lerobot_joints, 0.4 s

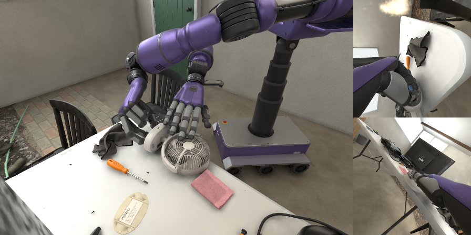R joints 67 -19 -91 55 53 -21 5, 659 529 -15, 19 36 -91, 19 90 40, 51, tips 97 182 130, 44 250 170, 7 268 178, -31 253 170, -70 216 149. L joints 93 26 -120 59 63 -101 69, 828 603 41, -59 46 -67, -64 -77 4, 16, tips 27 -58 216, 38 -78 212, 11 -122 221, -17 -75 98, -39 -73 89. Torso joints 403. Camera 729 1209 566, -1 -81 -58, -100 3 -2
{"right_j1.pos": 67.0, "right_j2.pos": -19.3, "right_j3.pos": -91.5, "right_j4.pos": 54.8, "right_j5.pos": 53.1, "right_j6.pos": -21.1, "right_j7.pos": 5.2, "right_grip.pos": 30, "right_thumb_x.pos": 97.4, "right_thumb_y.pos": 181.6, "right_thumb_z.pos": 130.0, "right_index_x.pos": 44.0, "right_index_y.pos": 249.8, "right_index_z.pos": 170.5, "right_middle_x.pos": 7.4, "right_middle_y.pos": 268.1, "right_middle_z.pos": 178.3, "right_ring_x.pos": -30.7, "right_ring_y.pos": 253.0, "right_ring_z.pos": 170.0, "right_little_x.pos": -70.4, "right_little_y.pos": 215.6, "right_little_z.pos": 148.8, "left_j1.pos": 93.2, "left_j2.pos": 25.6, "left_j3.pos": -120.3, "left_j4.pos": 59.2, "left_j5.pos": 62.5, "left_j6.pos": -100.5, "left_j7.pos": 69.5, "left_grip.pos": 9, "left_thumb_x.pos": 27.3, "left_thumb_y.pos": -58.3, "left_thumb_z.pos": 216.0, "left_index_x.pos": 38.0, "left_index_y.pos": -78.2, "left_index_z.pos": 212.4, "left_middle_x.pos": 11.4, "left_middle_y.pos": -122.4, "left_middle_z.pos": 221.3, "left_ring_x.pos": -17.4, "left_ring_y.pos": -75.0, "left_ring_z.pos": 98.3, "left_little_x.pos": -38.9, "left_little_y.pos": -73.4, "left_little_z.pos": 88.9, "t1.pos": 402.9}

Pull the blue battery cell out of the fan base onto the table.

{"right_j1.pos": 69.4, "right_j2.pos": -22.2, "right_j3.pos": -93.9, "right_j4.pos": 50.9, "right_j5.pos": 58.2, "right_j6.pos": -25.3, "right_j7.pos": 2.5, "right_grip.pos": 22, "right_thumb_x.pos": 97.6, "right_thumb_y.pos": 181.5, "right_thumb_z.pos": 129.7, "right_index_x.pos": 48.0, "right_index_y.pos": 233.8, "right_index_z.pos": 186.5, "right_middle_x.pos": 7.4, "right_middle_y.pos": 268.4, "right_middle_z.pos": 178.2, "right_ring_x.pos": -30.6, "right_ring_y.pos": 253.0, "right_ring_z.pos": 170.0, "right_little_x.pos": -69.8, "right_little_y.pos": 216.4, "right_little_z.pos": 147.0, "left_j1.pos": 92.5, "left_j2.pos": 22.5, "left_j3.pos": -119.4, "left_j4.pos": 54.3, "left_j5.pos": 62.6, "left_j6.pos": -100.0, "left_j7.pos": 67.4, "left_grip.pos": 0, "left_thumb_x.pos": 30.2, "left_thumb_y.pos": -98.6, "left_thumb_z.pos": 202.1, "left_index_x.pos": 35.9, "left_index_y.pos": -70.4, "left_index_z.pos": 210.5, "left_middle_x.pos": 9.6, "left_middle_y.pos": -91.5, "left_middle_z.pos": 211.9, "left_ring_x.pos": -17.6, "left_ring_y.pos": -75.4, "left_ring_z.pos": 98.1, "left_little_x.pos": -37.7, "left_little_y.pos": -72.6, "left_little_z.pos": 88.9, "t1.pos": 402.3}
